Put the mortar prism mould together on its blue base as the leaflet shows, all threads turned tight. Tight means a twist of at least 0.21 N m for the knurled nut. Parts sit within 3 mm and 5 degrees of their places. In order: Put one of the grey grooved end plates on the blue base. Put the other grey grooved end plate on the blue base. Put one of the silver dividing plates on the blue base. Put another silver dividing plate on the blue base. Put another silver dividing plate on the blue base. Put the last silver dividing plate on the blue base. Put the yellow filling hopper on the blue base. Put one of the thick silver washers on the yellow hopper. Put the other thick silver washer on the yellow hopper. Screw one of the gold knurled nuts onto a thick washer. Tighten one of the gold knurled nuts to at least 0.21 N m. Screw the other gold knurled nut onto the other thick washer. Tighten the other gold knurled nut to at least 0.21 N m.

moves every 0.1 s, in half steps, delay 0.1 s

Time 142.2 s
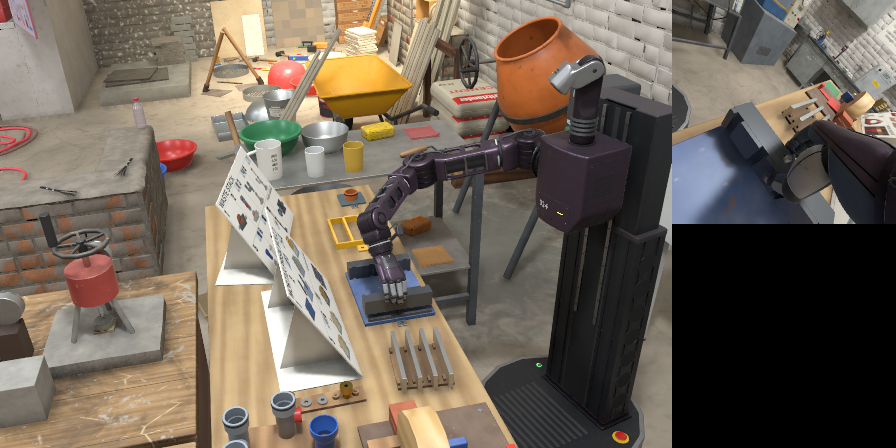C529 R525744590498600502544503410026t520525603i515565605m503562605r489559602l477558592e549688663

R504494500e500502498
R504492500e500502498
R504492500500498500500e500500494
R504492500500500500500e500498498
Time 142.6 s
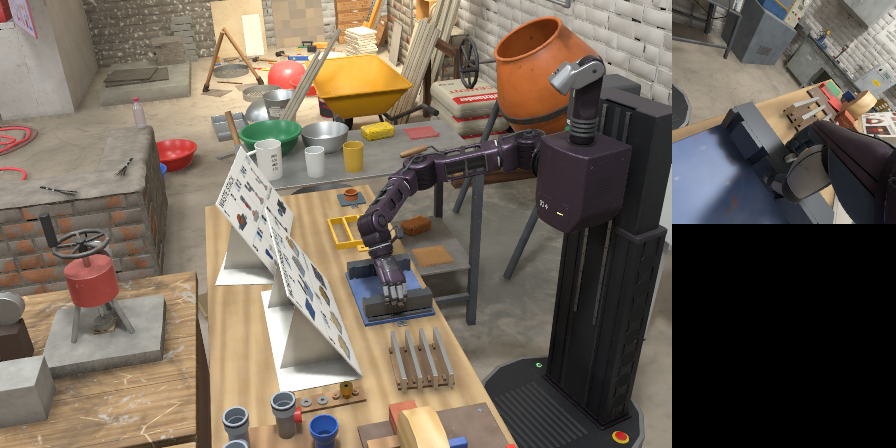C529 R525745590498600502544503410026t520525603i515565605m503562605r489559602l477558592e549689663

R504492500500502500500e500498500
R504492500e500500500
R504492500e498500494
R506494498e500502496
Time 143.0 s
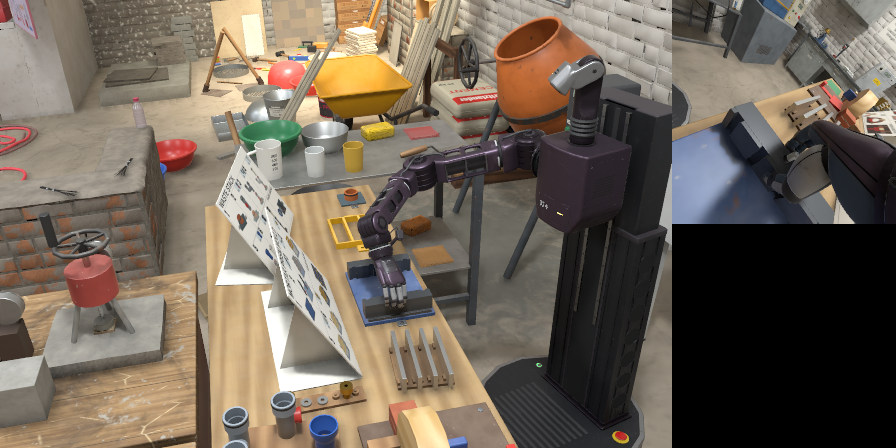C529 R524747590498600503544503410026t520525603i515565605m503562605r489559602l477558592e550690663

R506496498e500502496
R506496498e500502496
R504494500e498500494
R504496500e498500494
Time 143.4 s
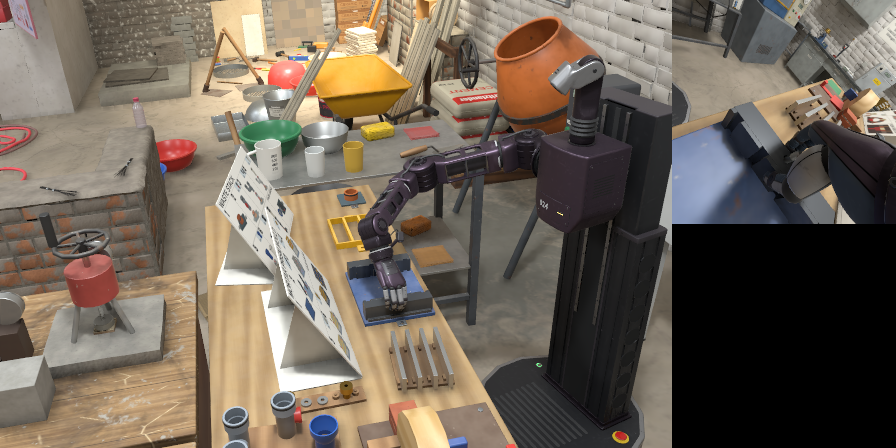C529 R525748590498600502543503410026t520525603i515565605m503562605r489559602l477558592e550691663

Re498498496
hold
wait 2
R504488500
hold
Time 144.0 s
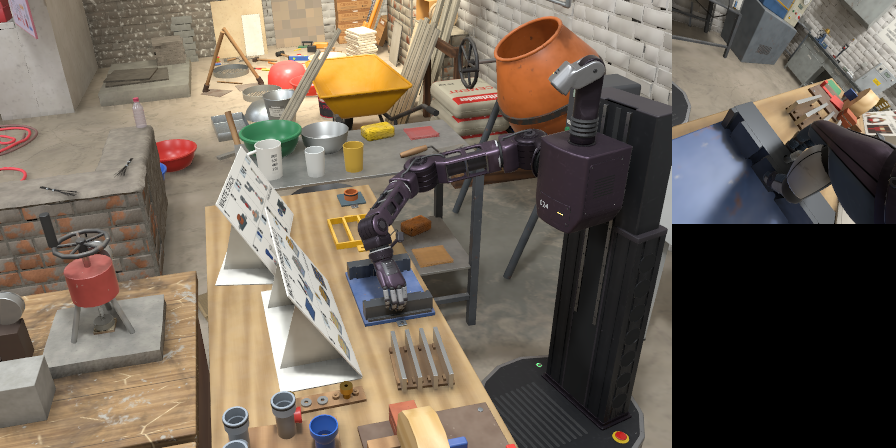C529 R525748590498600502544503410026t520525603i515564605m503562605r489559602l477558592e550691663

hold
hold
R504486500
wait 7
R504498500t499536481i502475493m501488497r500495499l500501500
Rt499517494i501488498m500494499r500498500
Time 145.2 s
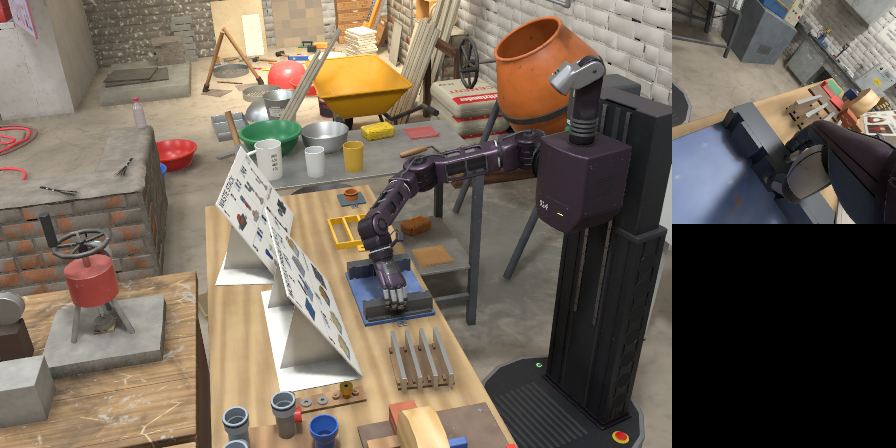C529 R525748590498600502544503410026t520525603i515565605m503562605r489559602l477558592e550690663

Rt500499500i500501500m500501500r500501500
Rt500498500i500503500m500503500r500503500l500502500
Rt500496500i500504500m500505500r500505500l500504500
Rt497486500i500510500m500510500r500509500l500513500
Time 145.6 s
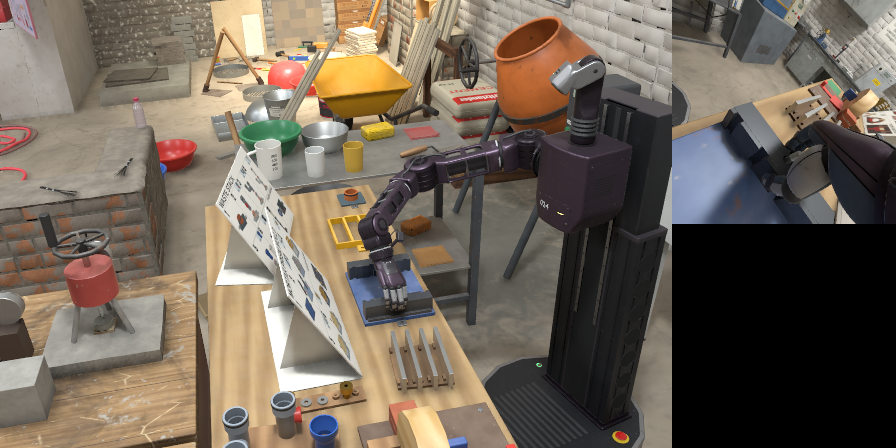C529 R525748590498600502543503410032t520521604i515567605m503564605r489561602l477560592e550691663

Rt495486500i502508500m500506500
Rt494491501i502501500m501501500r500505500
Ri502495500
R504492500
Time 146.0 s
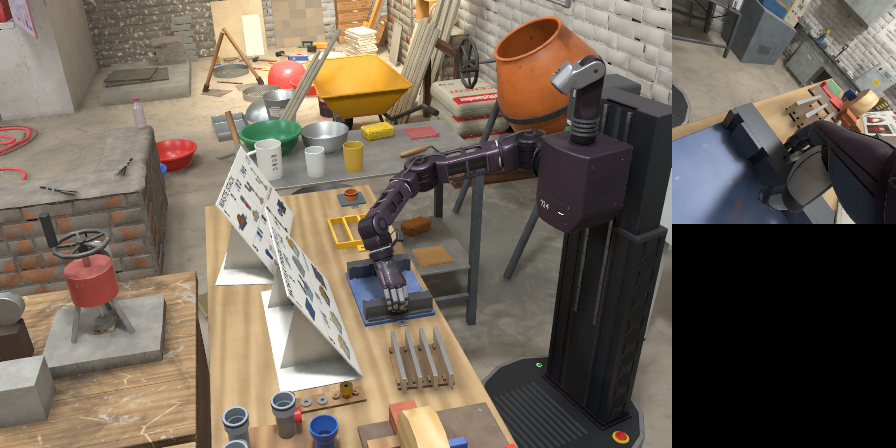C529 R525748590498600502543503410051t516509604i516574605m503571605r489569602l477572592e550691663

R504480498t499501500
R502462498
R502446500
R502440500t499500500
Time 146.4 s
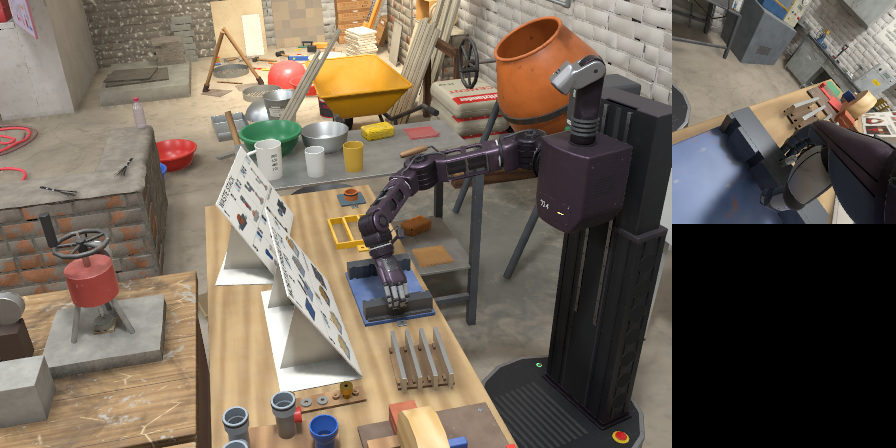C529 R525743590498600502543503410048t513509605i517570605m504570605r489570602l477572592e549688664

R504446500
R504464500
R504484500500498500500
hold
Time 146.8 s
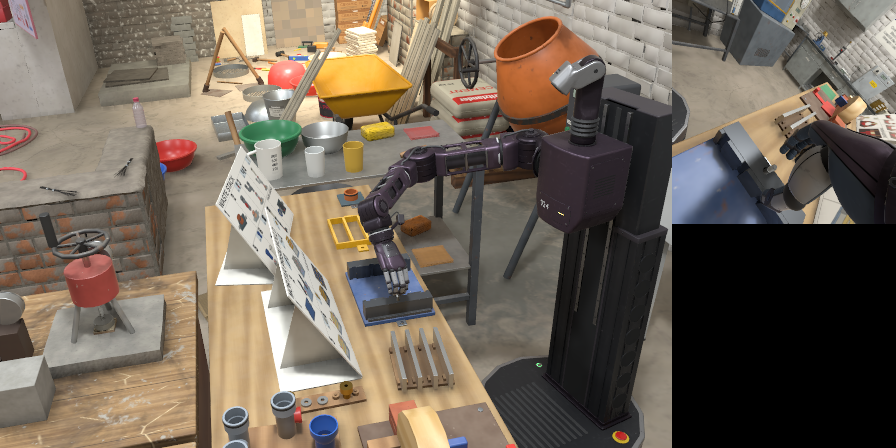C529 R525734590498600502544503410048t513509605i517570605m504570605r489570602l477572592e549684665

hold
hold
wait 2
R498500500
R498502500
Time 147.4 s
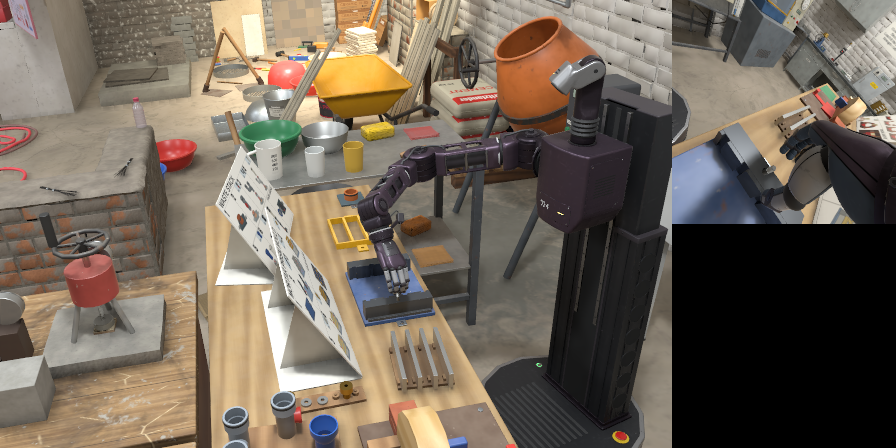C529 R525734590498600502544503410048t513509605i517570605m504570605r489570602l477572592e549684664

hold
hold
hold
R512498501498508498500t500511500i501488500m500488500r500488500l500488500
R520498503498514494500
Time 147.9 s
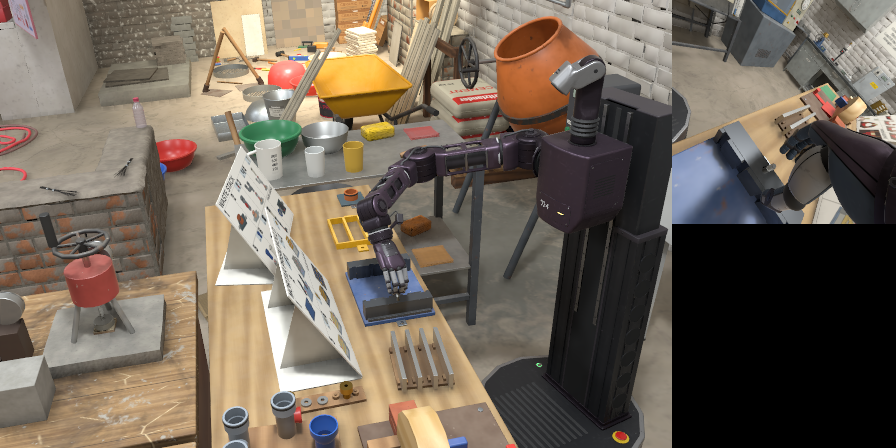C529 R525734591498600502544503410048t513509605i517570605m504570605r489570602l477572592e549684664

R530498504495522490500t500511500i500488500m500488500r500488500l500490500e503498538
R534498502493528486500t500504500r500495500l500496500e503498540
R534498498491534485500t500504500i500496500r500497500l500496500e505502544
R532500494491534485500t500504499i500497499m500498499e504502536
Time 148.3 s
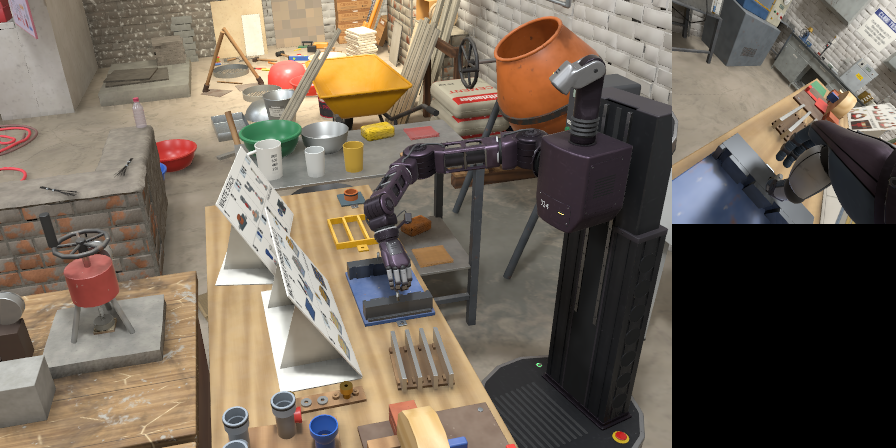C529 R530734591504600499531498405022t513521605i518556606m504556606r489556602l477559592e549684671

R525500488491536483500t501516495i500491497m500495498
R521500483491536483500t500505498i500497499m500498499
R512500477491536483500t501510497i500495499m500497499
R508500471491536483500t499493503i500505502m500502501
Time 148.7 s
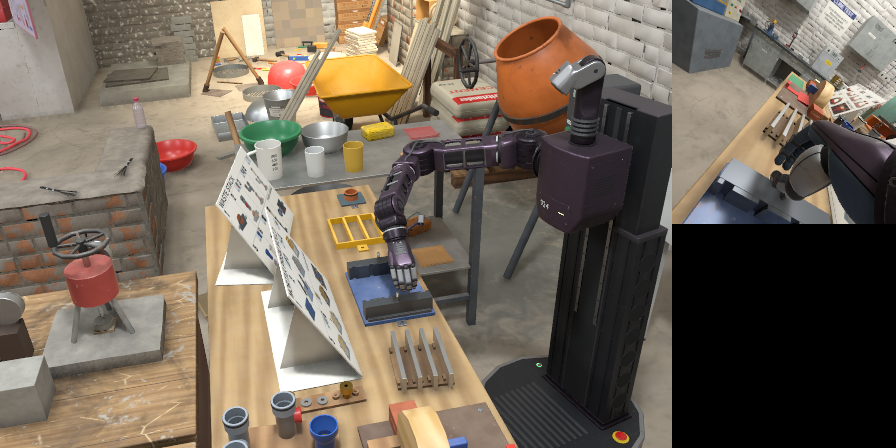C529 R535734588516598489503488401007t513531602i518549604m504552604r489555602l477557592e550685677

R502500466491536485500
R497502460491534485500i500505501
R493500456489534485500t500497500
R489502455491536483500e496490476
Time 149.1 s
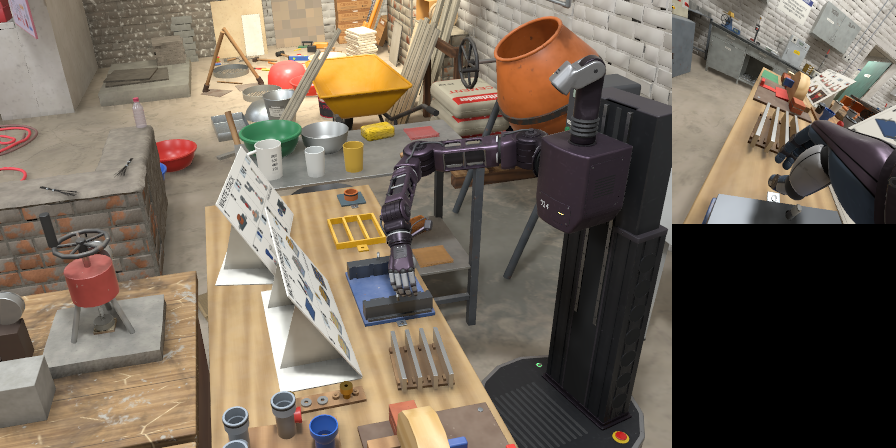C529 R535734581523595478477483404016t512525605i518554605m504553605r489555602l477557592e550685674

R487500453491536483500
R487500451491536485500
R487500451491536485500
R487500451491536485500
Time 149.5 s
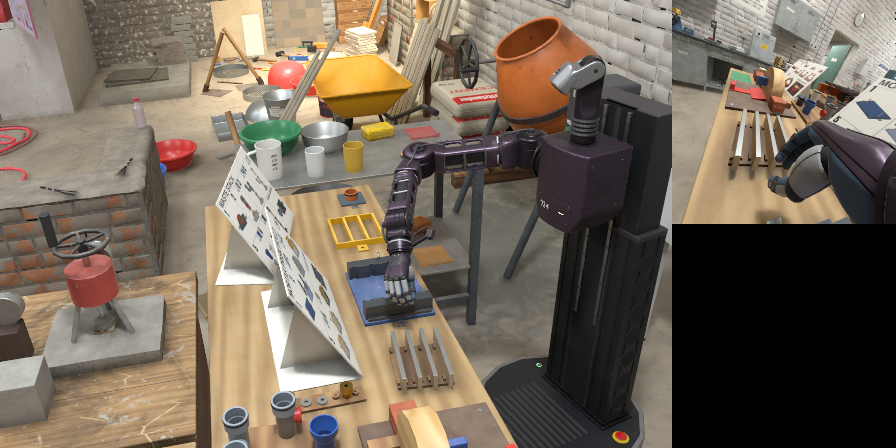C529 R533735572527591467455482412017t512524604i518554605m504554605r489555602l477557592e549683669

R487500451491536483500
R487502453491536483500
R487502453491538485500
R487502453491538485500
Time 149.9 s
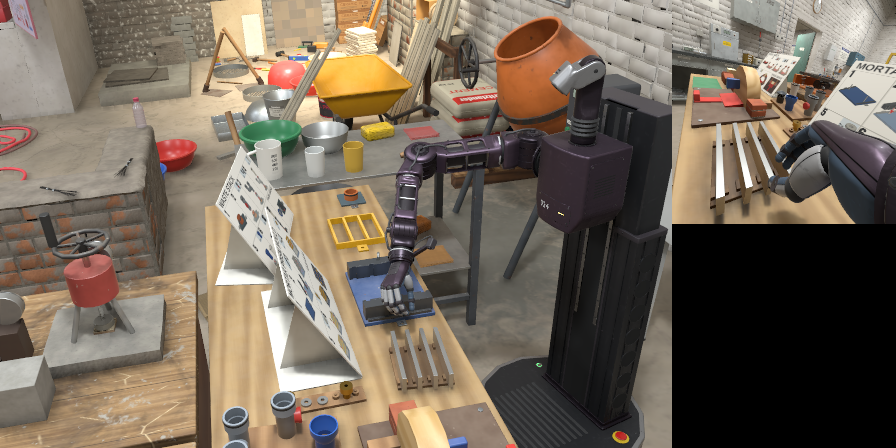C529 R530735561527584454431484429017t512524604i518554605m504554605r489555602l477557592e549683659

R487500451491538485500
R487500451491538483500
R487500451489538483500
R487502453489536485500
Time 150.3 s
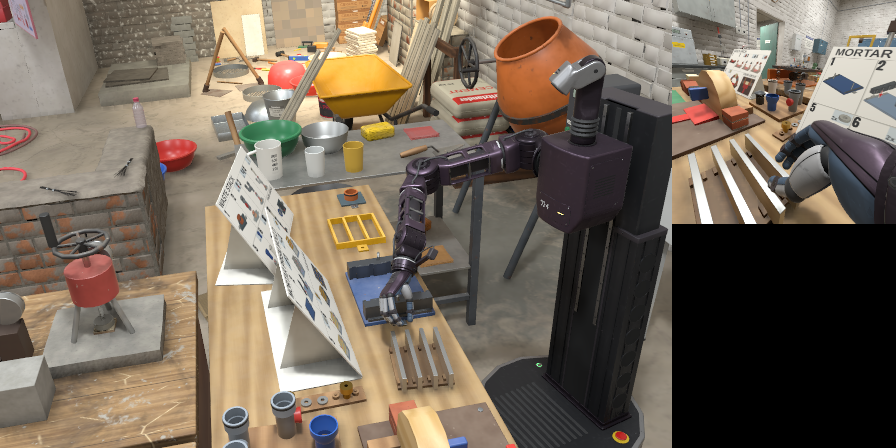C529 R526735551523578442414489451017t512524604i518554605m504554605r489555602l477557592e551693652

R489502455491534487500
R491500459493530486500
R493500462493526488500
R494504470493522490500
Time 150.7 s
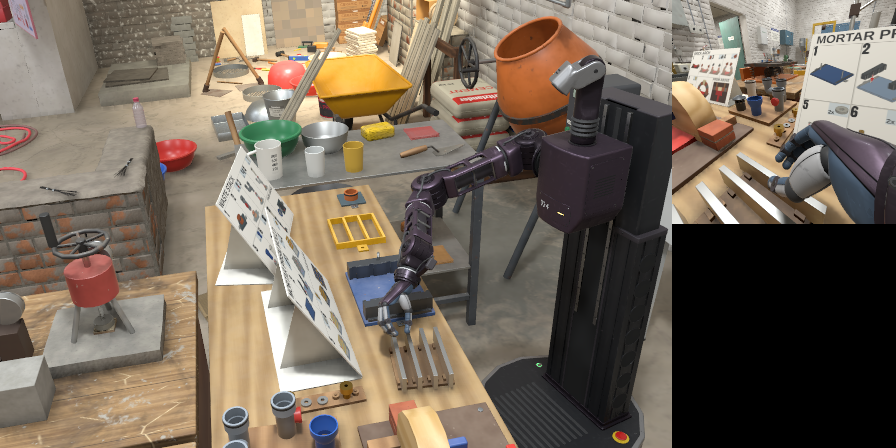C529 R523735542517572433404497472017t512524604i518554605m504554605r489555602l477557592e554698643

R496512478496516494500
R499516486498512496500
R501512492
hold
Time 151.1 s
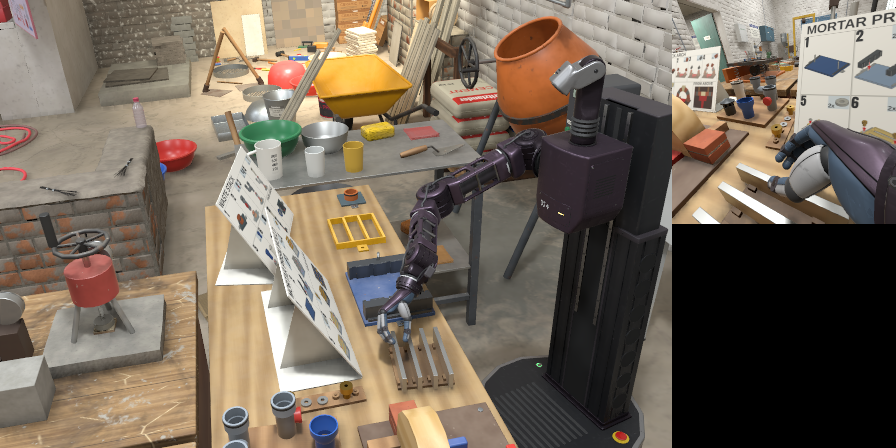C529 R522737538513570430402500481017t512524604i518554605m504554605r489555602l477557592e557701639

R502500500500500500500
hold
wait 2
R500514498e502500496
R498530496
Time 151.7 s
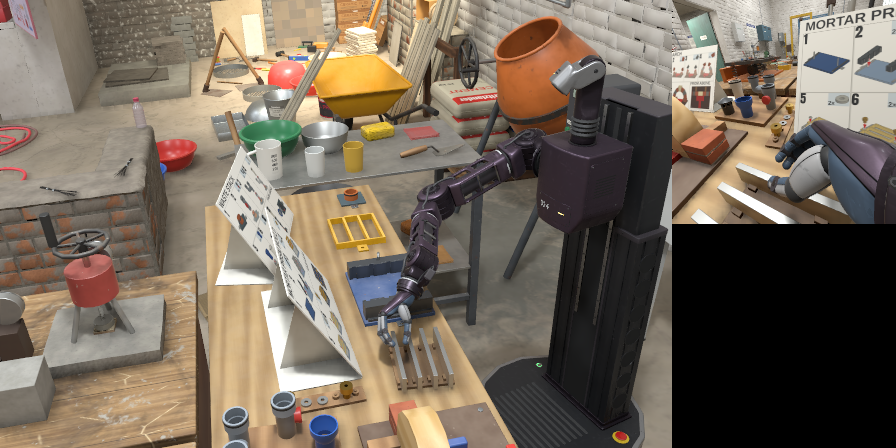C529 R522738538513570430402500482017t512524604i518554605m504554605r489555602l477557592e557702638

R498540496
R502542498498498502500
R502536500
R502526500500500500500
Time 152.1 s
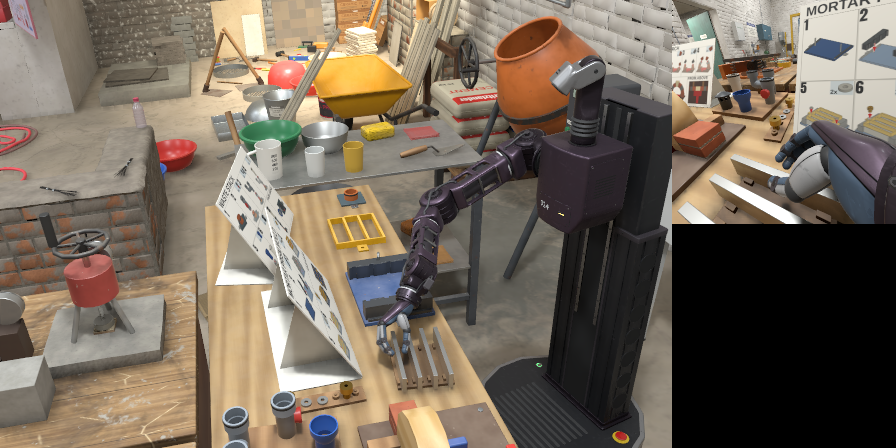C529 R522746537513569429402500481017t512524604i518554605m504554605r489555602l477557592e559706636

R502514500
hold
hold
hold
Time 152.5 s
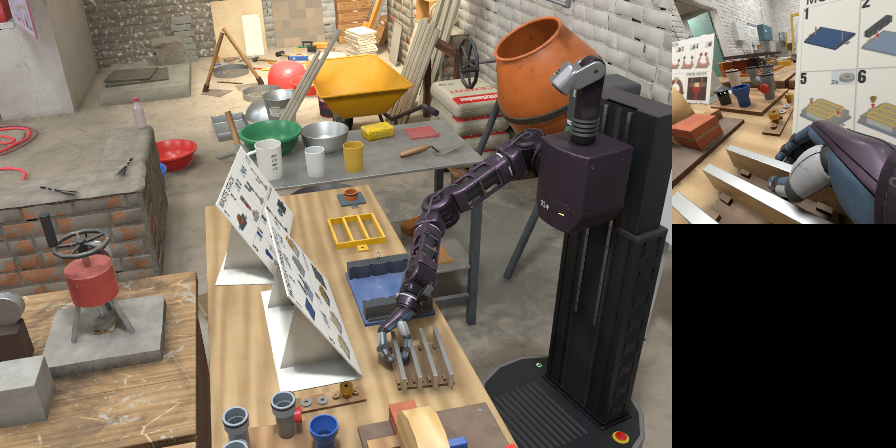C529 R522749537513570429402500482017t512524604i518554605m504554605r489555602l477557592e560707636

Rt500504500i500495500m500495500r500495500l500495500
hold
Rt500504500i500495500m500495500r500495500l500494500
Rt500504500i500495500m500495500r500495500l500494500
Rt500504500i500495500m500495500r500495500l500494500
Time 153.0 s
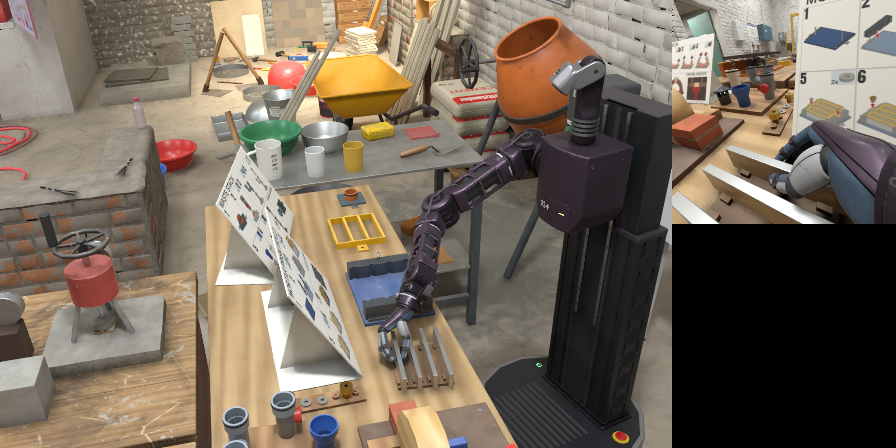C529 R522749537513570429402500482008t512528604i518549606m504548606r489549602l477550592e560707636

Rt501508497i500495498m500498498r500495500l500495500
Rt503526488i499487494m500494496
Rt506539475i498479488m500490493r501494497
R502490500t507541471i498476486m501488493r502492496
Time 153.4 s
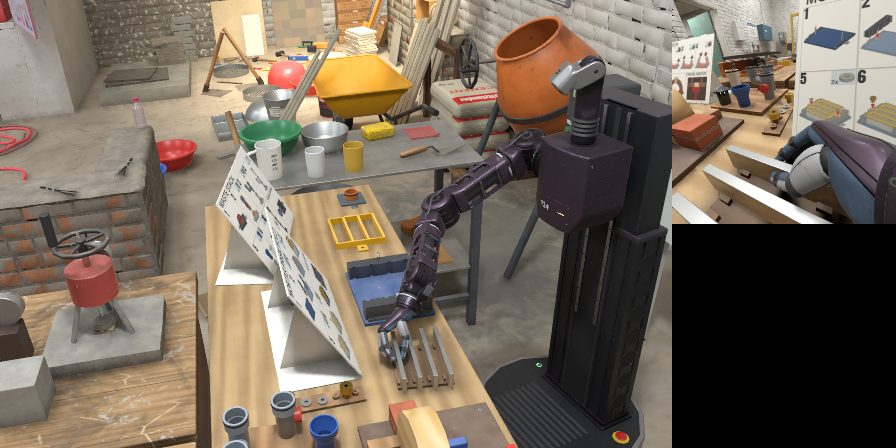C529 R522749537513570429402500482004t513530604i518548605m503547605r489546603l477545592e560707636

R502472500i498475486m501487493l500498500
R504446502t506539472i498474485
R506422506e477460520
R516416527498498502500t505539473i498472484r501495498e471462544
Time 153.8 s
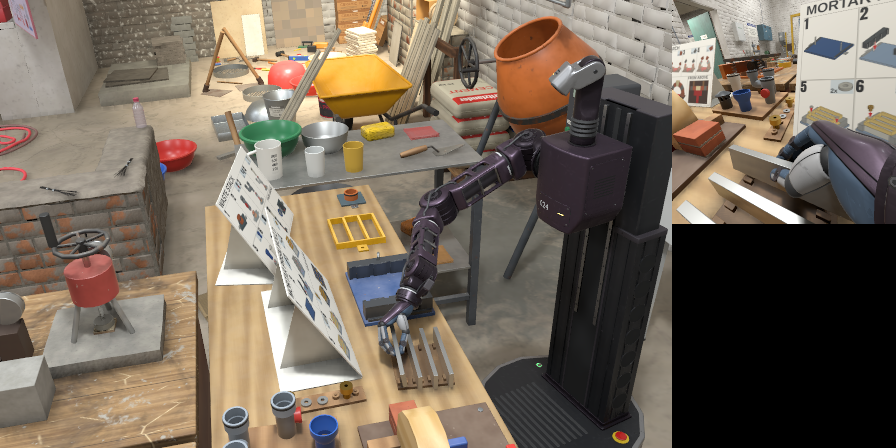C529 R522741538513570429402500482003t514532603i517549606m502546604r490544602l477543592e557703638

R532426554498496504500e469472572
R546450581498496504500e475490596
R553474597498496504500e483504605
R557492602498496506500e493512609
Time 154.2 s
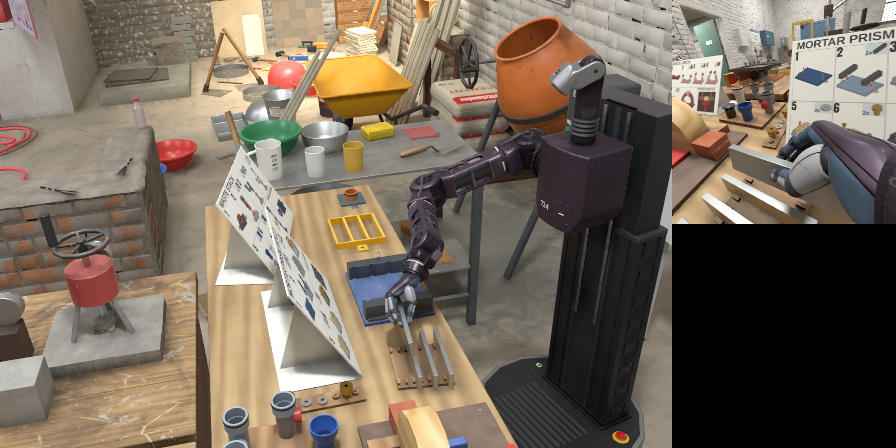C529 R529730552513569429402497480003t514532603i518549606m502546604r490544602l477543592e552700655

R555498602500494506500e501512606
R551498603500494506500e509506606
R545498605498494506500t504538473m502487493r500494497e516502609
R538500610498494506500e522494615
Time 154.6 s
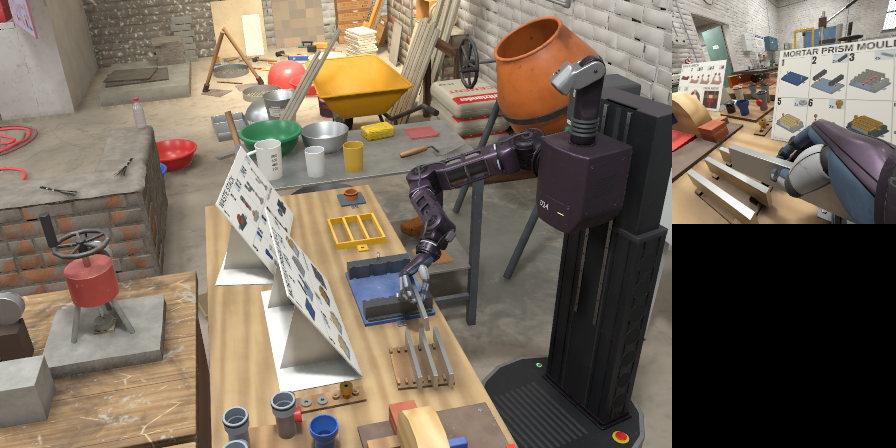C529 R538730570512569429403493477003t514532603i518549606m502546604r490544602l477543592e553702671

R528500612498494504500e530488616
R516498615498494504500i498473485m497488494e540478618
R504498616498494506500e548470617
R496498611500494506500e553466607
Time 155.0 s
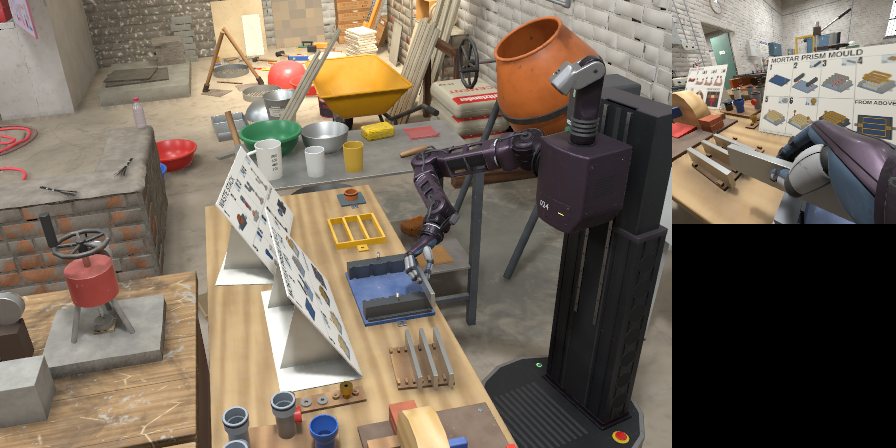C529 R542730592512569428404489474003t515532603i518548606m507547605r489544602l477543592e559700694

R491500603500496506500e555462594
R490500589500496504500
R491508575500496504500
R494516553
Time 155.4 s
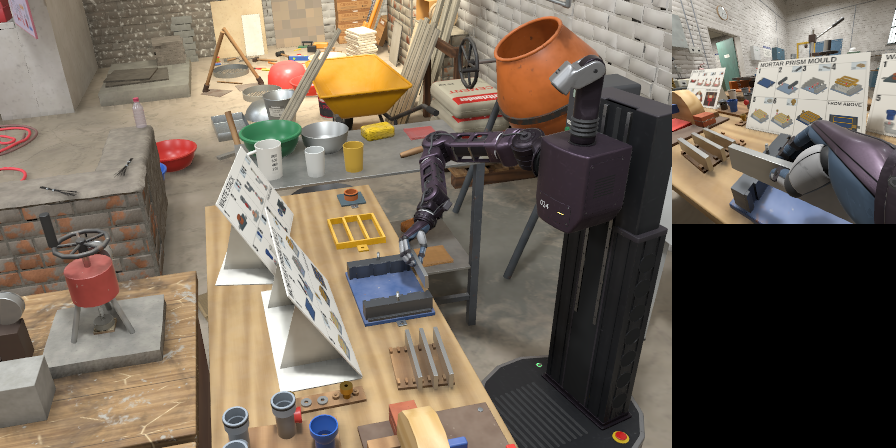C529 R540731612511569429405486471003t515532603i517549606m507547605r489544602l477543592e569693714

R496524528t503538474i498472484m497487493
R499522510
hold
hold
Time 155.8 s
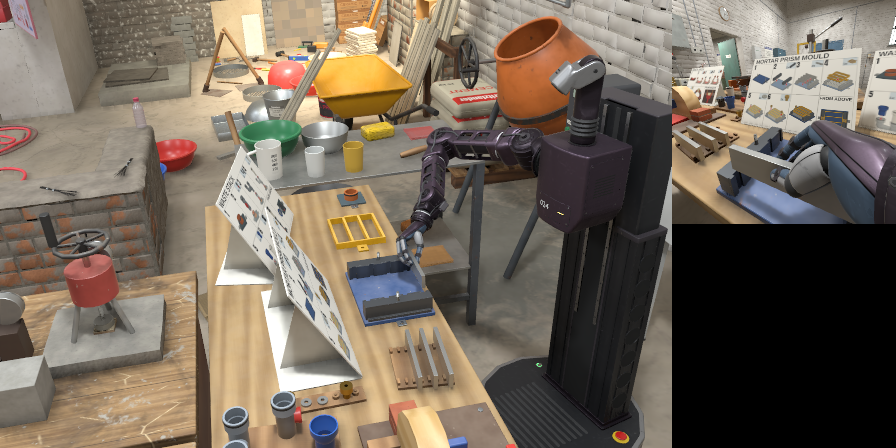C529 R539736618511569429406485470003t514532603i518549606m500546605r489544602l477543592e573692718

R502496500
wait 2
R502496500502498504500t502538474
R504496500505498510500
R504498498507498512500
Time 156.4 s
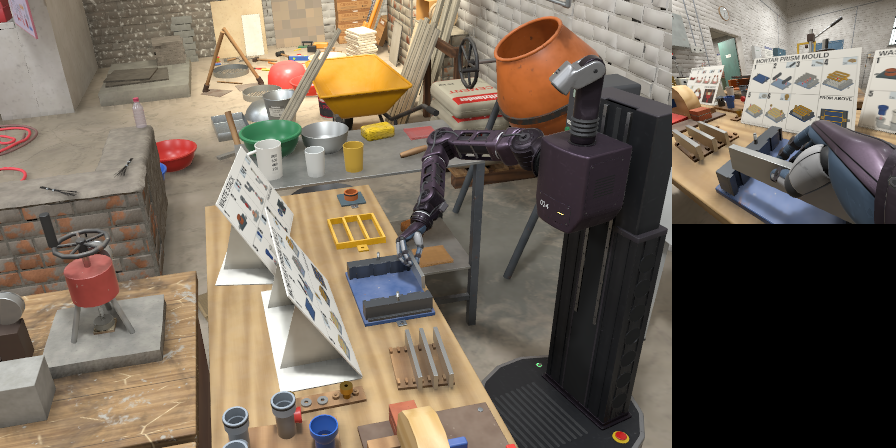C529 R539736618511570429406485470003t514532603i518549606m501546605r489544602l477543592e573692718

R504502498
R502506498m504487493
R502508500502500500500
R504508498
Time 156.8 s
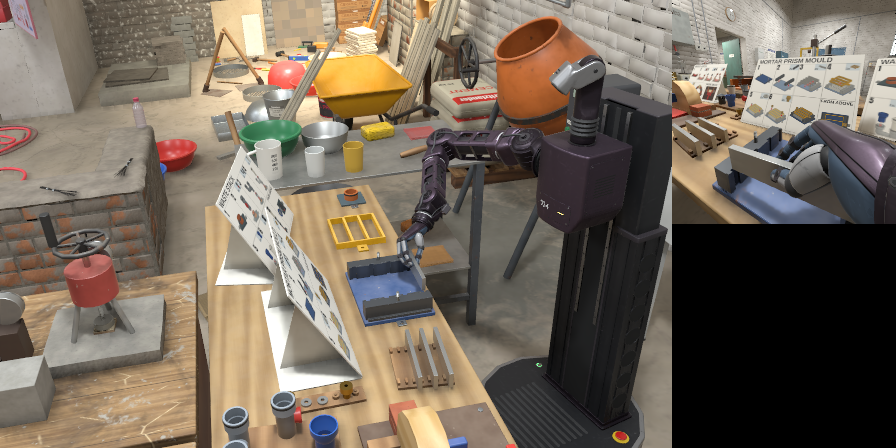C529 R539737618508572431407481469003t513532603i518549606m500546605r489544602l477543592e573693718

R504506494
R504504494498500500500
R502502498496500500500
R502502500494500498500t502538475i498472483m504486492
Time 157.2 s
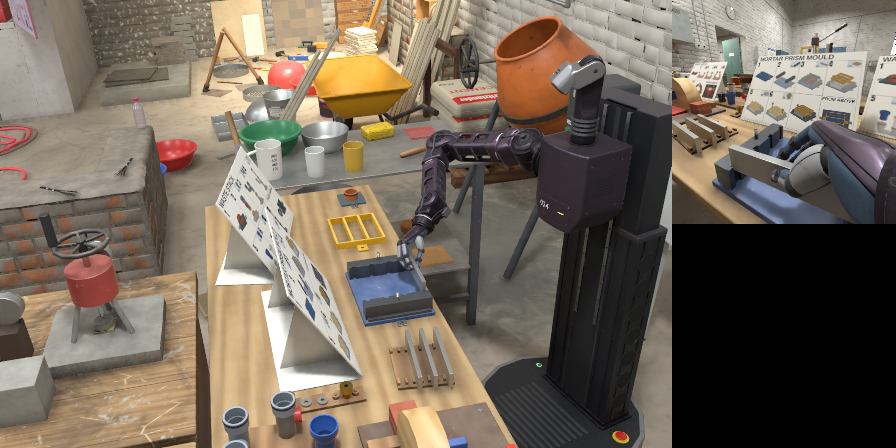C529 R539739617508573432407481469003t513532603i518549606m500546605r489544602l477543592e573694717

R502502500494500498500
R502504502
R502506504496500500500
R502506502496500500500i498472484m502487493
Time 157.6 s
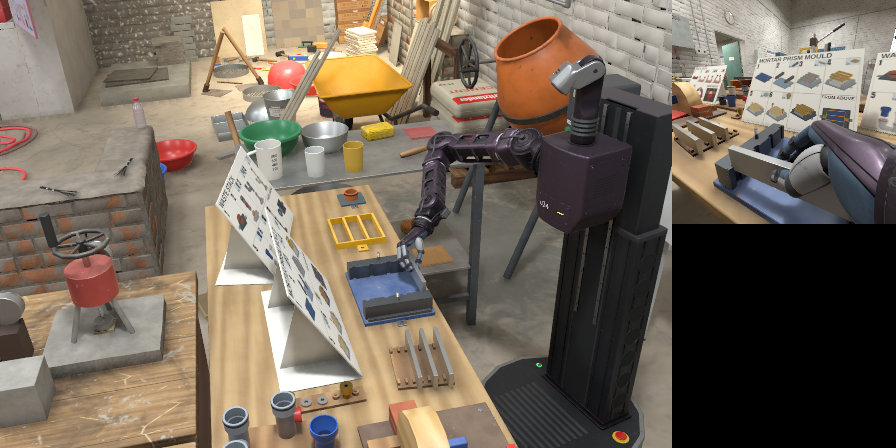C529 R540740617509570429407481469003t513531603i518548605m502546605r489544602l477543592e574695718

R502508502
R502508500
R502508500
R502508500
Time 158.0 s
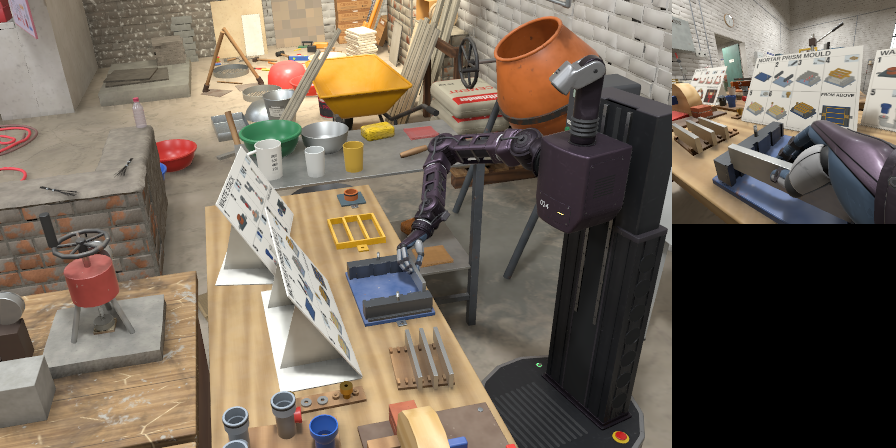C529 R539742617509569428407480469003t513531603i518548606m502546605r489544602l477543592e575697718

R502508500
R502508500t501538474
R502508500
R502510500
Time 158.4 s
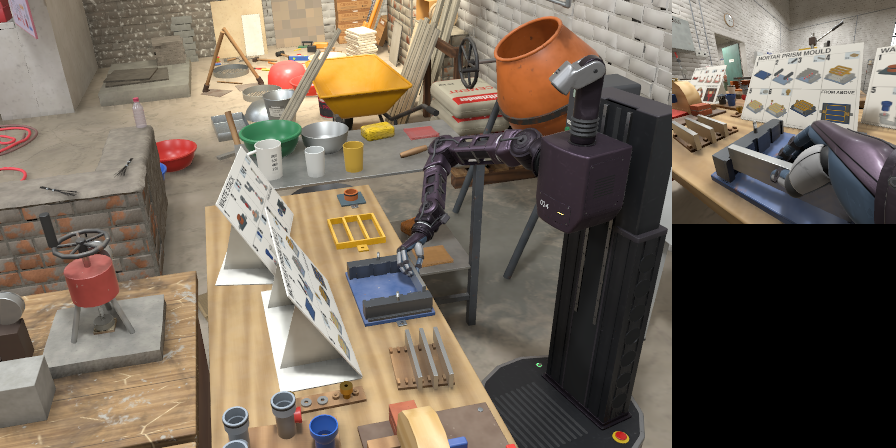C529 R539744618509569428407480470003t513531603i518548606m502546605r489544602l477543592e575698718

R502508498
R502508498
R502508500
R502510500
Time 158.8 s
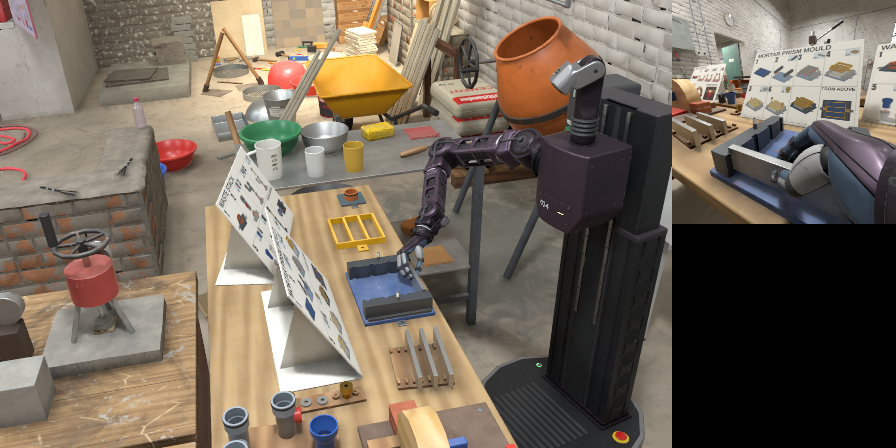C529 R539746617509569428407480470003t513531603i518548606m502546605r489544602l477543592e575700717

R502510500
R502506500
R502504500500500500500t500538475i498472483m502487492
hold
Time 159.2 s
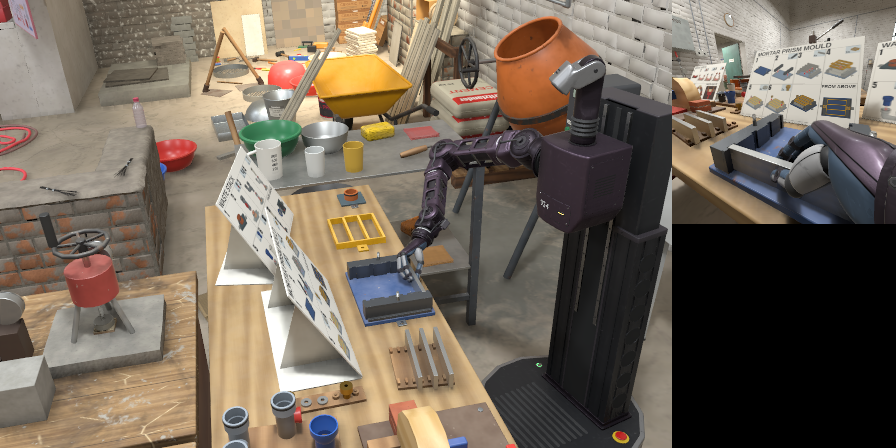C529 R539748617509568428407480470003t513532603i518549606m503546605r489544602l477543592e575701717

R500498500
R502498500i498471483m503485491
hold
R502498500m502486492
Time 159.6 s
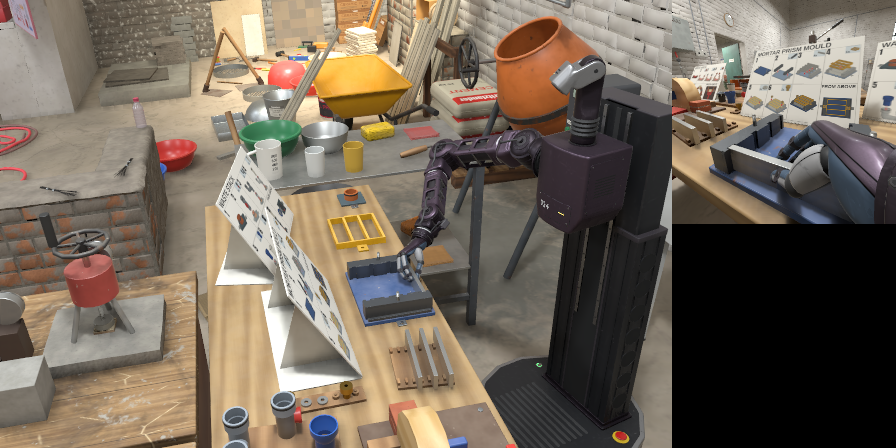C529 R539748617509568428407480470003t513531603i518548605m502546605r489544602l477543592e575701717

Rm500488494r501495498
Rm499489494
R502500498t500530484i499478488m500492496r501496498
Rt499511496i500492497m502497498r500498499
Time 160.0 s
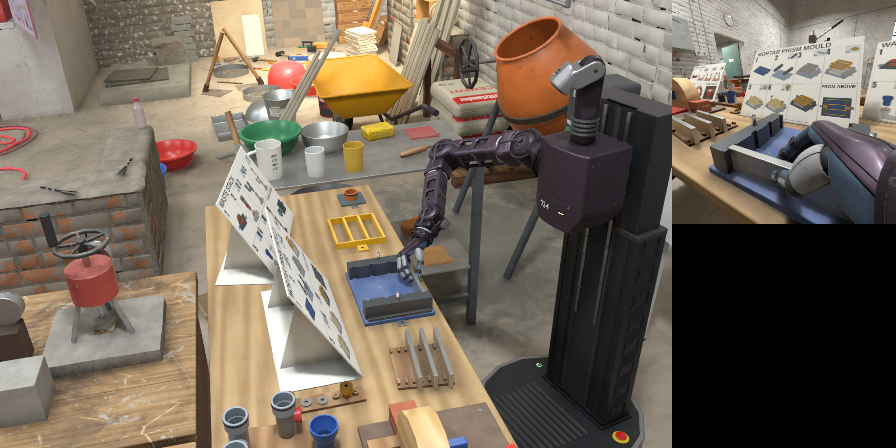C529 R539748617509568428407480470003t512531603i517548606m502546605r489544602l477543592e575701717

R502500500t500499500i500501500m502501500r500501500l500501500
Rt500497500i500503500m501503500r500503500l500504500
Rt499495500i500504500m501504500r500505500l500505500
Rt499494500i500505499m500506500r500510500l499511500
